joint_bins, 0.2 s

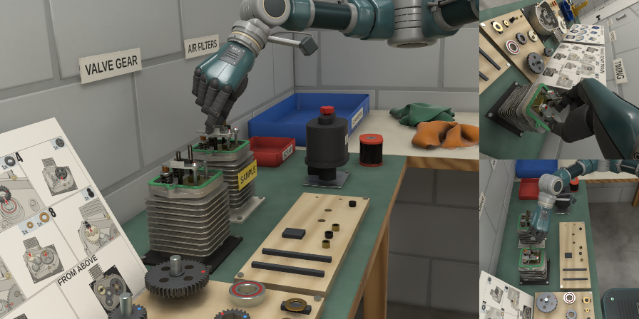R joints 72 49 -71 99 92 -57 -53, 579 -81 1041, 38 1 -92, -1 100 0, 7, tips 15 32 124, 15 63 125, 7 45 63, -10 42 56, -22 42 51. Torso joints 756. Base. Camera 176 746 1240, 38 -88 -28, -92 -39 -5

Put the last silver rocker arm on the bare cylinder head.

131 110 127 108 125 126 126 0 128 128 128 128 128 128 128 128 128 128 128 128 128 128 128 128 128 128 128
